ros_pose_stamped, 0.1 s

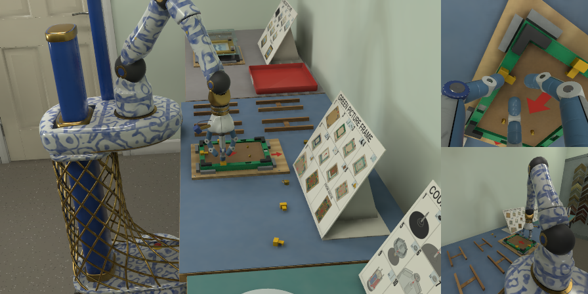R 363 -278 61, 0 -1 -100, 0 100 -1, 31, tips 0 -24 146, 20 12 146, -20 12 146. Base. Camera 282 -1892 901, 4 89 -45, 100 -7 -4
pose: {position: {x: 0.3627, y: -0.2776, z: 0.0610}, orientation: {x: 0.001, y: 1.000, z: -0.005, w: 0.002}}
gripper: {position: 0.0307}
thumb: {thumb_x: 0.0000, thumb_y: -0.0239, thumb_z: 0.1465}
index: {index_x: 0.0199, index_y: 0.0116, index_z: 0.1465}
middle: {middle_x: -0.0200, middle_y: 0.0115, middle_z: 0.1465}
base: {forward: 0.0000, left: 0.0000, turn_left: 0.000}

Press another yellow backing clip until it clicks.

pose: {position: {x: 0.3622, y: -0.2741, z: 0.0548}, orientation: {x: 0.001, y: 1.000, z: -0.004, w: 0.002}}
index: {index_x: 0.0195, index_y: 0.0115, index_z: 0.1460}
middle: {middle_x: -0.0202, middle_y: 0.0115, middle_z: 0.1465}
